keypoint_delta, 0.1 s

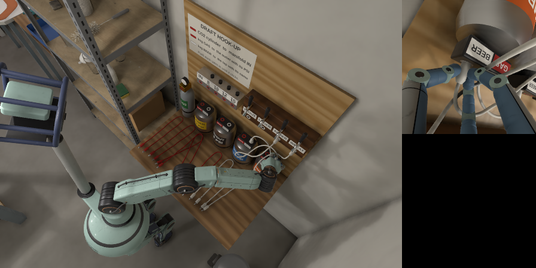R 376 1198 530, 38 62 69, -86 -5 51, 6, tips 0 -22 144, 3 2 146, -6 2 147. Base. Camera 1444, 0 87 49, 100 0 0

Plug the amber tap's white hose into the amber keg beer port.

R502510502524504484472500515t500528484i465479463m538480462
